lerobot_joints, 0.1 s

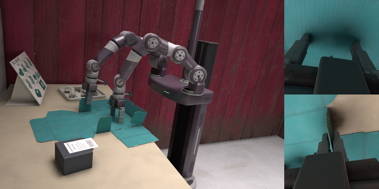R joints -6 49 16 70 0 39 4, 576 -134 67, 11 1 -99, 4 -100 0, 13. L joints -24 50 10 94 0 26 26, 450 17 15, 0 0 -100, 4 -100 0, 94. Torso joints 672. Base. Camera 973 1092 551, -51 -80 -30, -86 50 11
{"right_j1.pos": -6.1, "right_j2.pos": 49.0, "right_j3.pos": 16.0, "right_j4.pos": 69.8, "right_j5.pos": -0.4, "right_j6.pos": 38.9, "right_j7.pos": 4.1, "right_grip.pos": 13, "left_j1.pos": -23.8, "left_j2.pos": 49.9, "left_j3.pos": 10.3, "left_j4.pos": 93.8, "left_j5.pos": 0.0, "left_j6.pos": 26.0, "left_j7.pos": 26.0, "left_grip.pos": 100, "t1.pos": 671.9, "forward.pos": 0.0, "left.pos": 0.0, "turn_left.pos": 0.0}

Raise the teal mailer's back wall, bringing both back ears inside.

{"right_j1.pos": -6.3, "right_j2.pos": 44.4, "right_j3.pos": 18.2, "right_j4.pos": 75.4, "right_j5.pos": 0.0, "right_j6.pos": 37.8, "right_j7.pos": 4.0, "right_grip.pos": 8, "left_j1.pos": -23.6, "left_j2.pos": 51.0, "left_j3.pos": 10.6, "left_j4.pos": 93.2, "left_j5.pos": 0.6, "left_j6.pos": 24.8, "left_j7.pos": 25.2, "left_grip.pos": 100, "t1.pos": 670.9, "forward.pos": 0.1, "left.pos": -0.1, "turn_left.pos": 0.0}
